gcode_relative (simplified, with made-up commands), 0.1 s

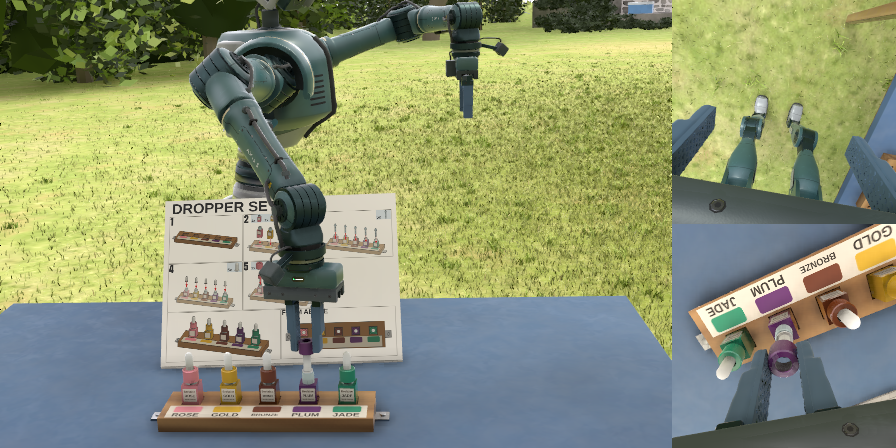R 166 -746 115, 0 -2 -100, -98 19 0, 23. L 460 62 350, 0 0 -100, 0 -100 0, 110. Base. Camera 321 -1948 612, -8 96 -25, 100 7 -4

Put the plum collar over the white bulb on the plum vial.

T1 G91 G1 X0.1 Y0.1 Z-2.5 A0.0 B0.0 C0.0 S13.7
